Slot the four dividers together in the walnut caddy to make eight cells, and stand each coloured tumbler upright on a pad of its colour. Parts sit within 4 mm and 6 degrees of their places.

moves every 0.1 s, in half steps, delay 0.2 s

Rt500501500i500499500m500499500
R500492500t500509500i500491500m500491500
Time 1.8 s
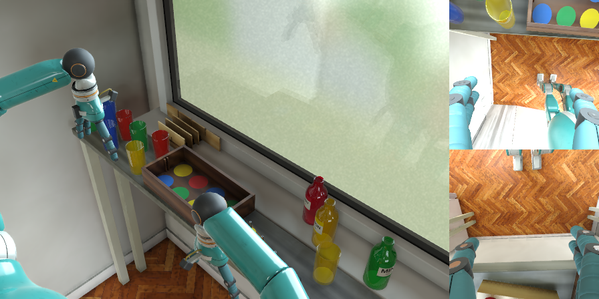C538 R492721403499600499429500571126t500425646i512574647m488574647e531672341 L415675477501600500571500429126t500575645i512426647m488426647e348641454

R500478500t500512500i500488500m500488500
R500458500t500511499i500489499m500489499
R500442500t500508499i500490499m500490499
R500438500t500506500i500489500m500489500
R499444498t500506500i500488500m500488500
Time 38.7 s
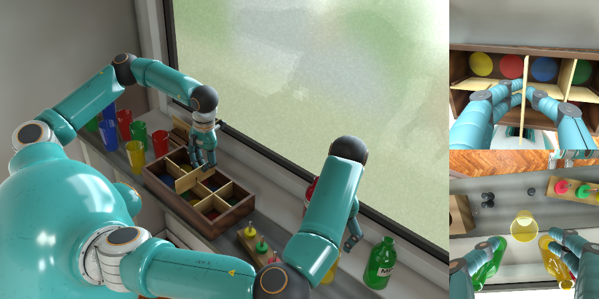C538 R559691411499600499432500574069t500456646i512543647m488543647e522654350 L483704487494600505569508428000t500508645i512493646m488493646e428649531

L500532500
L500532500
L500528500
L500526500
L500524500
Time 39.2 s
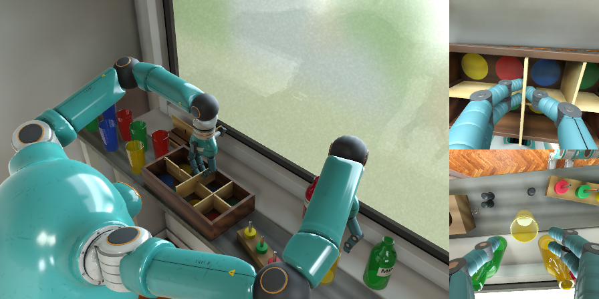C538 R559691411499600499432500574069t500456646i512543647m488543647e522654350 L483711487493600505569508428000t500508645i512493646m488493646e429652532

L500520500
hold
L500508500
hold
hold
Lt500490495i500509496m500509496
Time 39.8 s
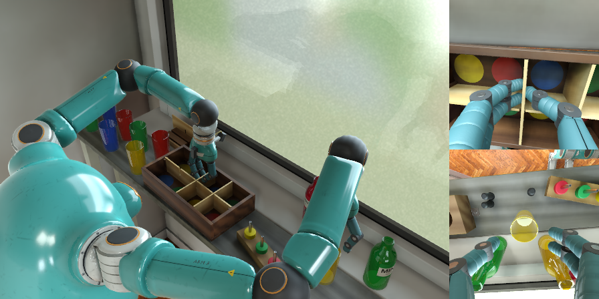C538 R559691410499600499432500574069t500456646i512543647m488543647e522654350 L483714487494600505569508428000t500508645i512493646m488493646e429655532

L501506502t500501500i500501500m500501500
Lt500502500i500499500m500499500
Lt500502500i500498500m500497500
L500500500t500503500i500496500m500496500
L500492500t500504500i500495500m500496500
L500470500m500497500
L500450504500502500500m500498500
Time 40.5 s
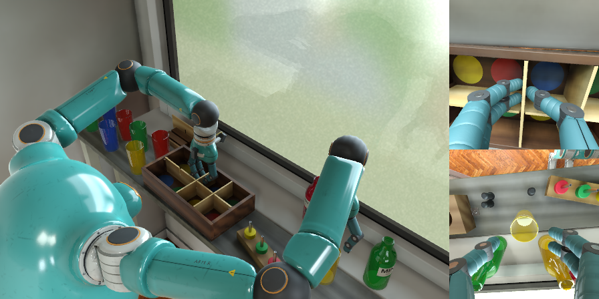C538 R559691411499600499432500574069t500456646i512543647m488543647e522654350 L483715487493600505569508428004t500511645i512490647m488490646e429655532

L496444515500514500500
L492450530500530500500
L488470553500544500500
L484488572500552500500
L480500583500556500500e447506539
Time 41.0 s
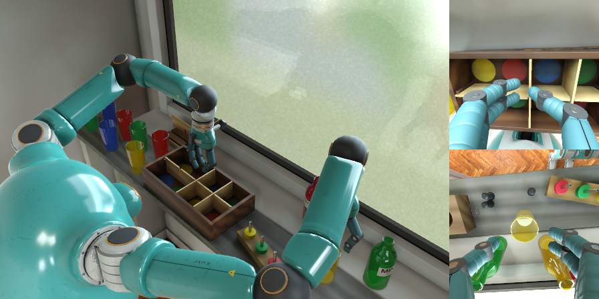C538 R559691410499600499432500574069t500456646i512543647m488543647e522654350 L482704490494600506560508421011t500514645i512486647m488487647e426650533

L479504586502560499500
L479506586502560499500
L479506586500560500500
L479506586500560500500
L479506586502560499500
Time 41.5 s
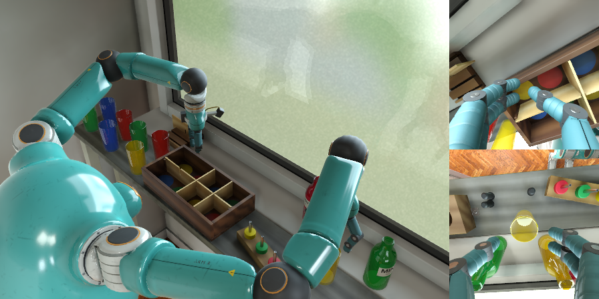C538 R559691411499600499432500574069t500456646i512543647m488543647e522654350 L477703512499600509512509401011t500515645i512486647m488486647e413652543

L481506585502560499500
L481506585500560500500
L479506586500560500500
L481506585502558499500
L485506570502550499500
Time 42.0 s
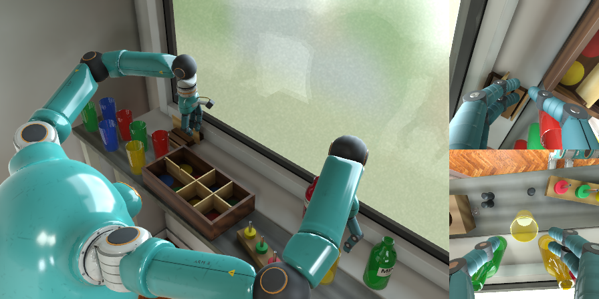C538 R559691411499600499432500574069t500456646i512543647m488543647e522654350 L472704535504600508458509410011t500515645i512486647m488486647e398657550

L488504550500538500500
L493502528500520500500
hold
hold
hold
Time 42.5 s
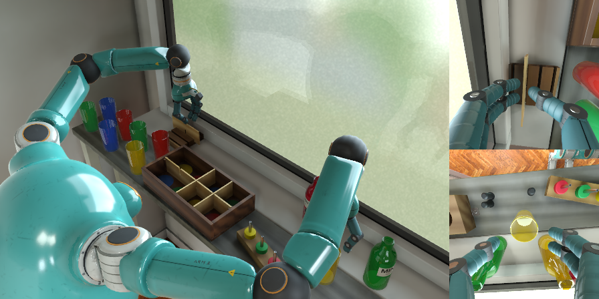C538 R559691411499600499432500574069t500456646i512543647m488543647e522654350 L468705552507600506427509433011t500515645i512486647m488486647e390659552

L502512499
L503526501500498500500
L501534502e496506502
L500534500
L500526500
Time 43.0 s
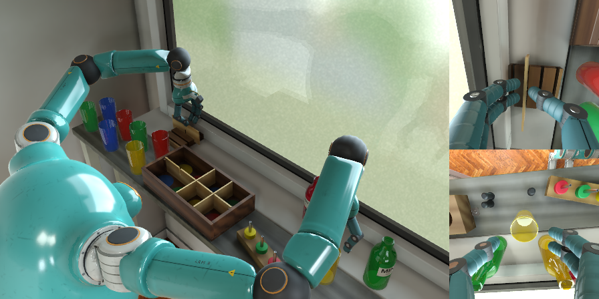C538 R559691411499600499432500574069t500456646i512543647m488543647e522654350 L469709552507600506427510432011t500515645i512486647m488486647e390660552

L500520500
hold
hold
hold
Lt500496500i500505500m500505500
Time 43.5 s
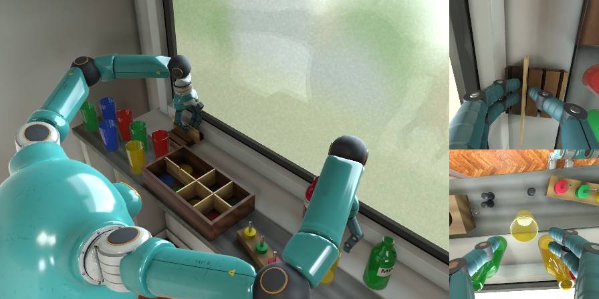C538 R559691411499600499432500574069t500456646i512543647m488543647e522654350 L469714552507600506427510432011t500515645i512486647m488486647e390662553

hold
Lt500496500i500505500m500505500
Lt500496500i500505500m500505500
Lt500496500i500505500m500505500
Lt500496498i500504498m500503498
Lt500488494i500509495m500509495
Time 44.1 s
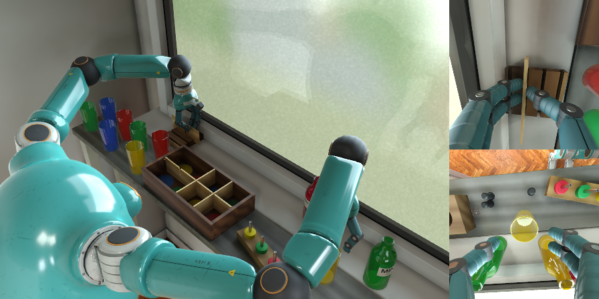C538 R559691411499600499432500574069t500456646i512543647m488543647e522654350 L469714552507600506427510432002t500510646i512492647m488492647e390662553

Lt500480489i500515492m500515492
L500488500t500480488i500515492m500516492
L500466500t500480489i500516492m500516492
L500440500
L500418496
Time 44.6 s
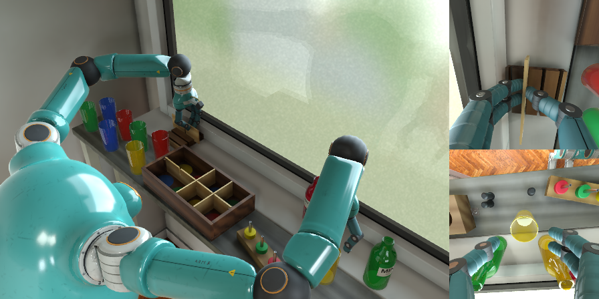C538 R559691411499600499432500574069t500456646i512543647m488543647e522654350 L469712552507600506427510432000t500508644i512493646m488493646e390662553

L500416487500488500500
L501432475500466500500
L503454461500450500500
L503470445500446500500
L503480437501446497500
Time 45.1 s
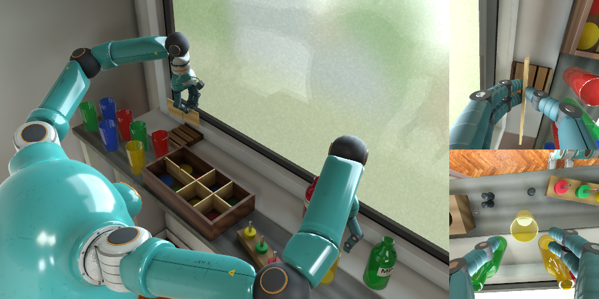C538 R559691411499600499432500574069t500456646i512543647m488543647e522654350 L469693548507599508440510421000t500508644i512493646m488493646e392654551

L501488433501446497500
L503492432499444498500e521478488
L503496432498444501500
L503500432500446500500
L504506434499446498500
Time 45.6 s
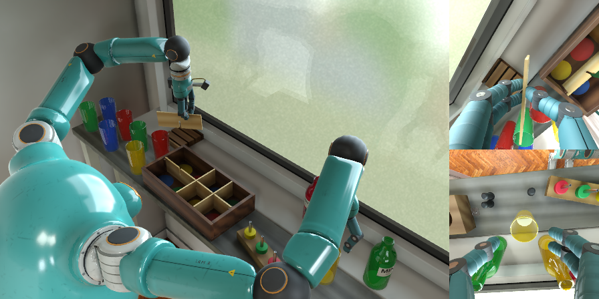C538 R559691411499600499432500574069t500456646i512543647m488543647e522654350 L469689531504599510487511401000t500508644i512493646m488493646e397648548

L502512435499444498500
L501518437499444498500
L503520437499444498500
L503522437499444498500
L501520442499450498500
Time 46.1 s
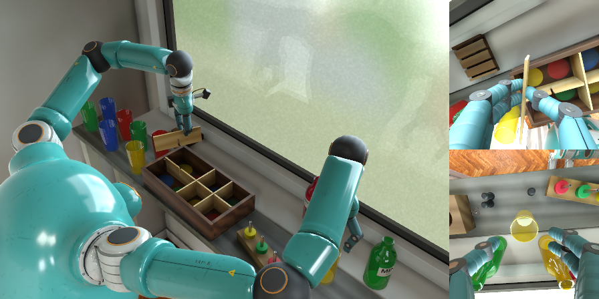C538 R559691411499600499432500574069t500456646i512543647m488543647e522654350 L469692513500599511537510408000t500508644i512493646m488493646e405645544

L502516453499458498500e524490484
L501510469500472500500e516490488
L500504487
L501502497498496501500
hold
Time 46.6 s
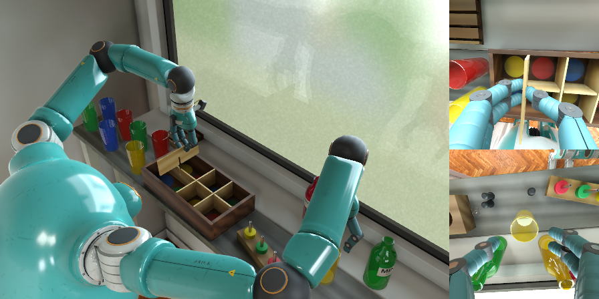C538 R559691410499600499432500574069t500456646i512543647m488543647e522654350 L469696500497599510568510427000t500508644i512493646m488493646e412643540

hold
L500506500
L501514502501498502500
L501514502
L500510500
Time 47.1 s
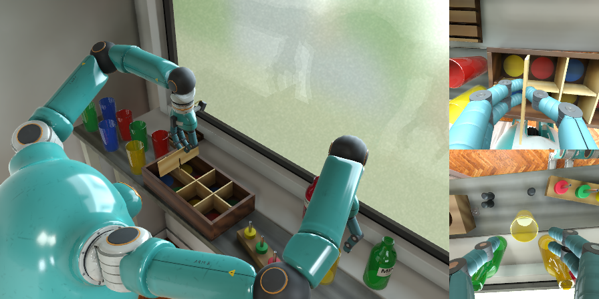C538 R559691411499600499432500574069t500456646i512543647m488543647e522654350 L470697500496600509569509428000t500508644i512493646m488493646e412644540

L498506501
L498506501
L499506498
L499506498
L499508498
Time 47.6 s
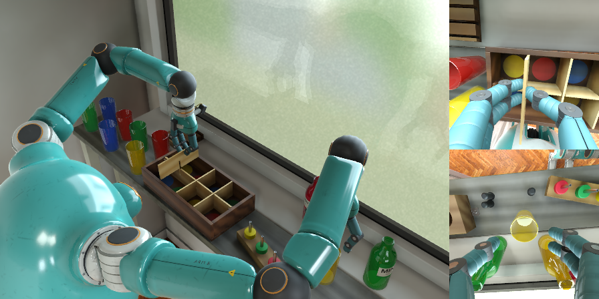C538 R559691411499600499432500574069t500456646i512543647m488543647e522654350 L469700500495599509569510429000t500508644i512493646m488493646e413645540

L500510500498500501500
L501514502497500504500
L504518503495500504500
L504514503495500504500
hold
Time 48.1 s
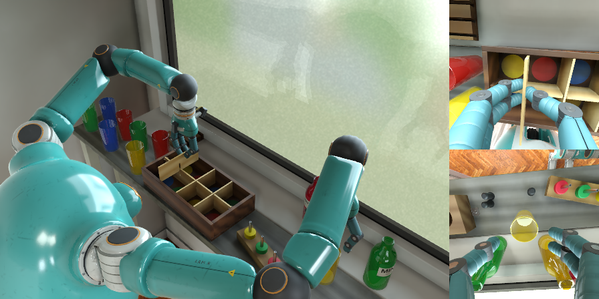C538 R559691411499600499432500574069t500456646i512543647m488543647e522654350 L469703500494599508569510428000t500508644i512493646m488493646e413647541

hold
hold
L500514500
L500528500
L498532501
